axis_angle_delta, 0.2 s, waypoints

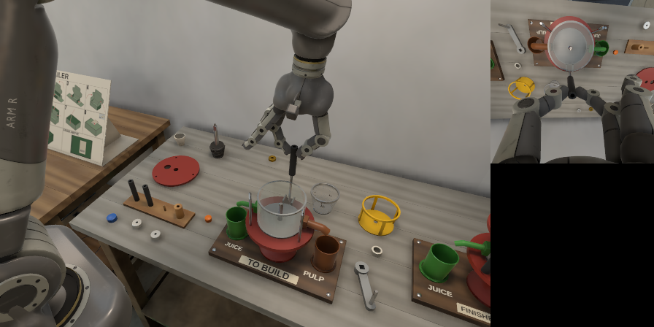R 576 -142 281, -2 6 -100, -25 97 6, 9, tips 0 -18 175, 30 101 174, 0 15 177, -30 95 176. Base. Camera 98 -404 658, 60 51 -61, 63 -77 -3

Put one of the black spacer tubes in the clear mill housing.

position: -0.1 0.0 -2.0; gripper: 0.0; thumb: 0.0 1.2 -0.5; index: 0.0 0.6 -0.4; middle: 0.0 -1.8 -0.8; ring: 0.0 0.0 0.0
base: 0.0 0.0 0.0
